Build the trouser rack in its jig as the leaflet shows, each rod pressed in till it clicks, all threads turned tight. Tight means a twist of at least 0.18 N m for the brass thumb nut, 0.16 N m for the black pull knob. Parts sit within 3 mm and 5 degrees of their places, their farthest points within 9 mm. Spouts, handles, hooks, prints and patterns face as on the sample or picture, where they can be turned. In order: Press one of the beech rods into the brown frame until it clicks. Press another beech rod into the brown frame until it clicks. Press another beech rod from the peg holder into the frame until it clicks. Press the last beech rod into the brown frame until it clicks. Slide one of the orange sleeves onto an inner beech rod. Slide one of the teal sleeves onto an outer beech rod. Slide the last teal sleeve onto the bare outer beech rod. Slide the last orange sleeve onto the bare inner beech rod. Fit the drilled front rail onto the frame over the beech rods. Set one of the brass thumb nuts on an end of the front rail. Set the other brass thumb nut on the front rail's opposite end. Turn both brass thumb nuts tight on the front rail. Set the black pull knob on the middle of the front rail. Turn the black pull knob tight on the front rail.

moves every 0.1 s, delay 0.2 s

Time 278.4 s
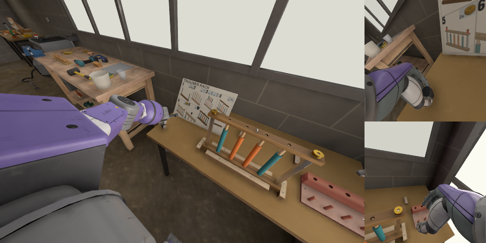C544 R615573283493595529597500523045t515517624i524576625m506576626r490540566e613518190 L463660405500600500540500408024t516473624i524434625m506435625r490457556e447565328 E537544

hold
L500499500
L500492500
L500482500
L503470500
L507462499500499500500
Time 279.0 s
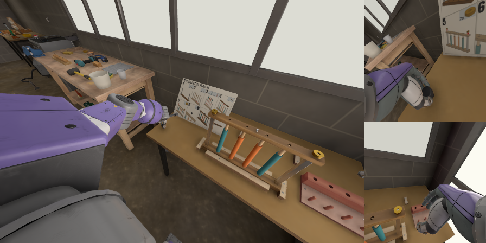C544 R615573283493595529597500523045t515517624i524576625m506576626r490540566e613518190 L463656405500600500540500408024t516473624i524434625m506435625r490457556e444563329 E537544

L518456497e486472507
L528456494499498500500
L536458493499498500500
L540460493499497500500
L542461493499497500500
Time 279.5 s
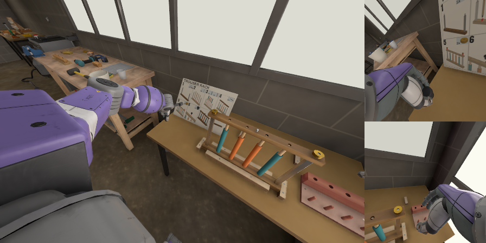C544 R615573283493595529597500523045t515517624i524576625m506576626r490540566e613518190 L472637403500600500542500409024t516473624i524434625m506435625r490457556e438552331 E537544

L543460492500497500500
L543461491500498500500
L543463490500498500500e525485507
L543464488499497500500
L544465485499497500500
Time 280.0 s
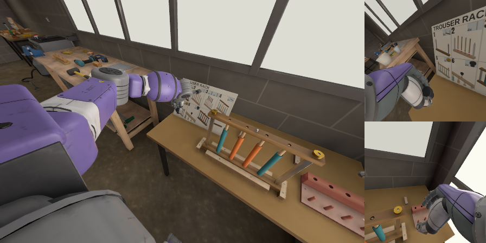C544 R615573283493595529597500523045t515517624i524576625m506576626r490540566e613518190 L493616399500600500546500411024t516473624i524434625m506435625r490457556e445545334 E537544

L544468482500497501500
L545469480500497500500
L545471477500497500500e533488500
L544472475e535487499
L544475473500498500500e536489497
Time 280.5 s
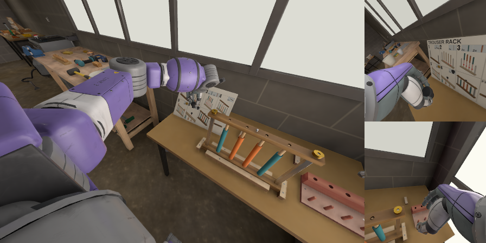C544 R615573283493595529597500523045t515517624i524576625m506576626r490540566e613518190 L516599390500600500551500414024t516473624i524434625m506435625r490457556e460539336 E537544

L543477472499497500500e537491494
L544478471500497500500e540491492
L543477470500497500500e540490489
L542480468e539492487
L541481465500498500500e539492484
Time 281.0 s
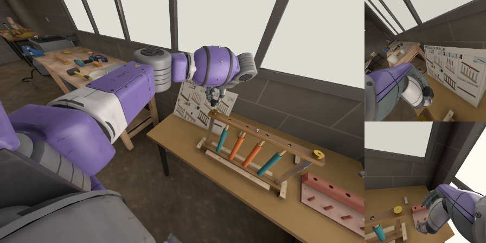C544 R615573283493595529597500523045t515517624i524576625m506576626r490540566e613518190 L541585374500600500556500417024t516473624i524434625m506435625r490457556e483532333 E537544

L540485461500497500500e539494482
L538486459500497500500e537490480
L536490455499497500500e536484478
L533491454500497500500e534482476
L528495455500497500500t500485496m500507498e530485475
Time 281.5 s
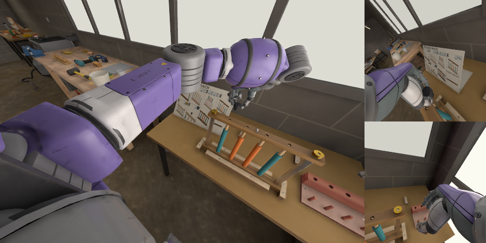C544 R615573283493595529597500523045t515517624i524576625m506576626r490540566e613518190 L560578356500600500559500419024t516473624i524434625m506435625r490457556e499529326 E537544

L524498458e526495477
L517505469500499500500e518504484
L511513478499499500500
L505515489
L503514495
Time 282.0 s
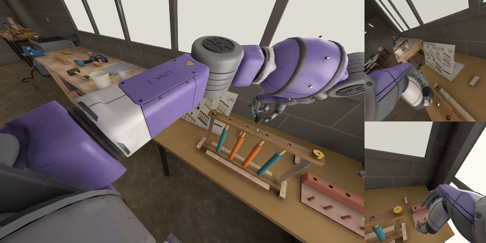C544 R615573283493595529597500523045t515517624i524576625m506576626r490540566e613518190 L573578336500600500562500422024t515473624i524434625m506434626r490457556e513524314 E537544

L501510499
hold
hold
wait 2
L500501500
L501503499
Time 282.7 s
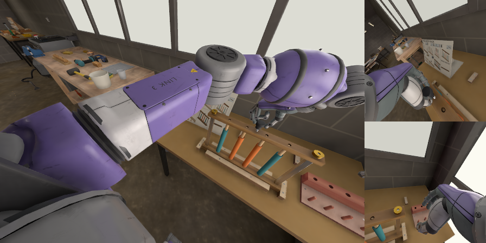C544 R615573283493595529597500523045t515517624i524576625m506576626r490540566e613518190 L574582334500600500562500422024t515473624i524434625m506434626r490457556e515528313 E537544

L502505499
L502505500
L501503501
L500502500
L500502500
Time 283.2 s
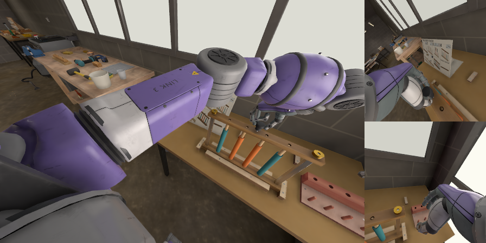C544 R615573283493595529597500523045t515517624i524576625m506576626r490540566e613518190 L574584334500600500563500422024t515473624i524434625m506434626r490457556e516529312 E537544

L500503500
L500503500
L500503500
L500503500
L500503500
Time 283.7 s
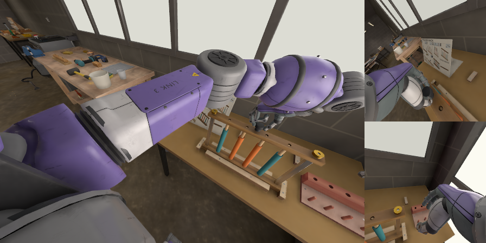C544 R615573283493595529597500523045t515517624i524576625m506576626r490540566e613518190 L574585334500600500562500422024t515473624i524434625m506434626r490457556e516530312 E537544

L500503500
L500500500
hold
hold
hold
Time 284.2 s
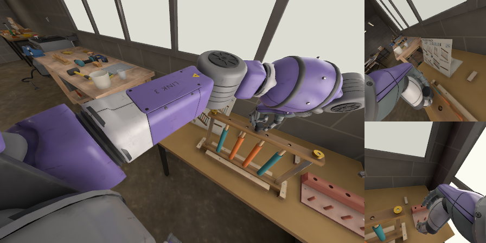C544 R615573283493595529597500523045t515517624i524576625m506576626r490540566e613518190 L574586334500600500562500422024t515473624i524434625m506435626r490457556e516530312 E537544

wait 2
L499501500500511500500t501488497i499505499m500506498
L499501500500523500500t500495499i500502499m500502499
L500501500500537500500t500501500i500499500m500499500
L500502500500549500500e464488528
L500501500500555500500
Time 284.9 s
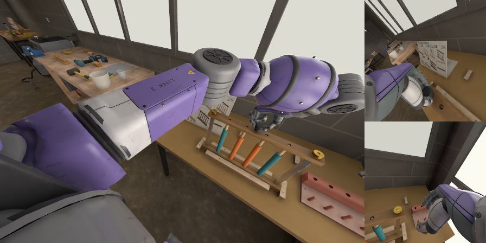C544 R615573283493595529597500523045t515517624i524576625m506576626r490540566e613518190 L574586334500600500545500411025t516474624i524434625m506434625r490457556e509528318 E537544

L499501500500554500500
L500501500499554500500t499499500e456496524
L500501500499555500500
L499501500499554500500i500501500
L499500500499553499500e466503511
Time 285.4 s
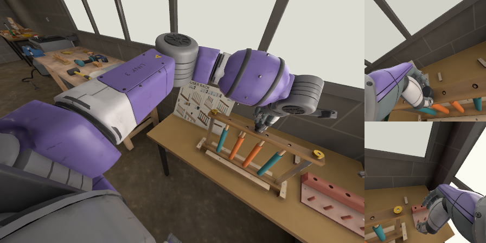C544 R615573283493595529597500523045t515517624i524576625m506576626r490540566e613518190 L574586334499600500460500408027t516475625i524433625m506433625r490457556e492525329 E537544

L500500500499550499500t498499499e475499506
L501500500500544499500i500503499
L501500500500541500500
L500500501500541500500t500499500i500502500m501501500r500502505
L500499501500541500500t501495499m501503499r500502507
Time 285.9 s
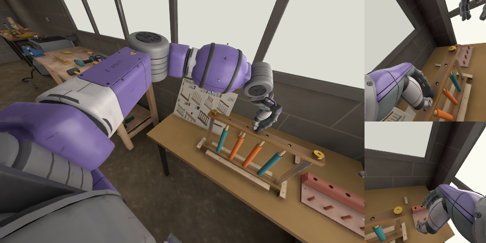C544 R615573283493595529597500523045t515517624i524576625m506576626r490540566e613518190 L574587334500600500403500474027t515475624i524432625m506433626r490457556e477526334 E537544

L500500500499538500500t500498500m500501500r500501503e513527497
L500500499499532500500t499501500i500501499m499500500r500498496
L500500499500516499500t499502500i500500499m499498500r500499495
L499500500501493500500t500503500i500498500m500497500r500499496
L499500500501474500500t500503500i500497500m500497500
